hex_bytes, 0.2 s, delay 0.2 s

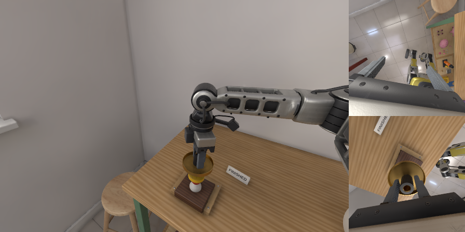R 76 349 358, 0 100 0, 11 0 -99, 39. L -340 159 13, 0 100 0, 90 0 44, 110. Base. Camera 517, 0 48 88, 100 0 0

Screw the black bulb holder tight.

8018017FC7FE80229AA59800800800800800800000800800800
